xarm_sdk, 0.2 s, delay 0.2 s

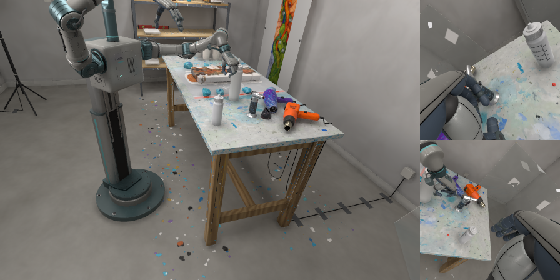R 432 0 1334, 0 0 -100, 93 36 0, 93, tips 15 -10 122, 21 103 119, 4 105 123, -13 105 119, -28 101 98. L 609 300 1069, -1 4 -100, -92 38 2, 7, tips 17 -29 104, 18 -66 105, 6 -36 86, -9 -31 78, -18 -32 70. Camera 1151 -910 1511, -38 74 -56, 86 50 7
right.set_servo_cartesian([431.6, 0.3, 1333.9, 180.0, 0.0, 111.1])
right.set_gripper_position(850)
right.move_thumb(14.8, -9.7, 122.0)
right.move_index(21.3, 103.4, 119.1)
right.move_middle(3.9, 105.1, 122.9)
right.move_ring(-12.6, 105.4, 119.5)
right.move_little(-28.4, 101.5, 98.4)
left.set_servo_cartesian([609.4, 299.8, 1069.4, 178.7, 2.1, -112.6])
left.set_gripper_position(63)
left.move_thumb(17.4, -29.2, 103.8)
left.move_index(17.9, -66.4, 105.0)
left.move_middle(6.2, -35.9, 86.4)
left.move_ring(-8.6, -31.2, 78.3)
left.move_little(-18.3, -32.2, 70.4)

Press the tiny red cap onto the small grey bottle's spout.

right.set_servo_cartesian([432.1, 0.2, 1333.4, 180.0, 0.0, 111.1])
left.set_servo_cartesian([608.9, 225.5, 1006.1, 180.1, 0.4, -111.4])
left.set_gripper_position(59)
left.move_thumb(17.4, -29.1, 103.8)
left.move_index(18.0, -66.4, 104.7)
left.move_middle(6.2, -36.1, 86.7)
left.move_ring(-8.6, -30.6, 77.2)
left.move_little(-18.1, -32.4, 71.1)
